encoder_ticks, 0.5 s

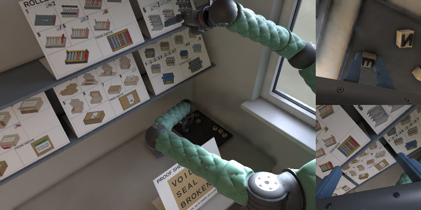R joints 115 -14 -52 80 56 -93 86, 590 440 945, 69 52 -51, 29 -84 -46, 110. L joints 79 40 -104 73 87 -67 74, 907 333 29, 0 0 -100, 62 -78 0, 25. Torso joints 871. Base. Camera -372 644 1442, 74 -8 -67, -15 -99 -5
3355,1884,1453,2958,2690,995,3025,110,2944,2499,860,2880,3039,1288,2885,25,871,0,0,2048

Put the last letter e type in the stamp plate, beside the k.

3355,1883,1453,2957,2690,995,3024,110,2989,2535,851,2934,3053,1265,2817,0,870,0,0,2048
